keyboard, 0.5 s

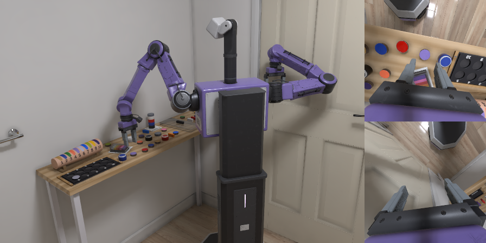R 530 477 1909, 0 100 0, -98 0 -19, 94. L -318 677 1644, 5 100 -6, -67 -1 -74, 48. Base. Camera 756, -2 33 94, 100 5 0

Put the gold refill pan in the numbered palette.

L> d78 f8 w89 i2 j2
